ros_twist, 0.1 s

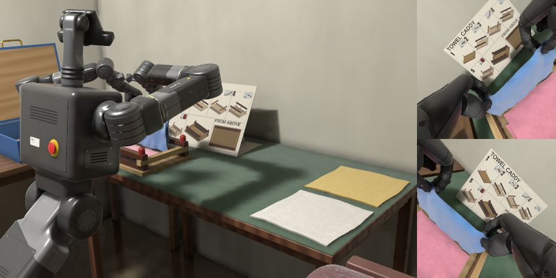R 503 98 926, -1 0 -100, 99 11 -1, 1, tips 19 44 122, 25 61 126, 7 60 125, -10 43 56, -22 42 51. L 515 285 926, 0 0 -100, -97 24 0, 0, tips 16 -44 121, 24 -60 125, 5 -57 125, -10 -43 56, -22 -42 51. Base. Camera -673 -1132 1349, 73 62 -29, 64 -77 -3

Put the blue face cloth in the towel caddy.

right_twist: {linear: {x: -0.018, y: -0.009, z: -0.040}, angular: {x: -0.03, y: -0.03, z: 0.00}}
right_gripper: {position: 0.000}
right_thumb: {thumb_x: 0.000, thumb_y: 0.000, thumb_z: 0.000}
right_index: {index_x: 0.000, index_y: 0.000, index_z: 0.000}
right_middle: {middle_x: 0.000, middle_y: 0.000, middle_z: 0.000}
right_ring: {ring_x: 0.000, ring_y: 0.000, ring_z: 0.000}
right_little: {little_x: 0.000, little_y: 0.000, little_z: 0.000}
left_twist: {linear: {x: -0.014, y: -0.007, z: -0.035}, angular: {x: 0.00, y: 0.00, z: 0.00}}
left_gripper: {position: 0.000}
left_thumb: {thumb_x: 0.000, thumb_y: 0.000, thumb_z: 0.000}
left_index: {index_x: 0.000, index_y: 0.000, index_z: 0.000}
left_middle: {middle_x: 0.000, middle_y: 0.000, middle_z: 0.000}
left_ring: {ring_x: 0.000, ring_y: 0.000, ring_z: 0.000}
left_little: {little_x: 0.000, little_y: 0.000, little_z: 0.000}
cmd_vel: {linear: {x: 0.000, y: 0.000}, angular: {z: 0.00}}
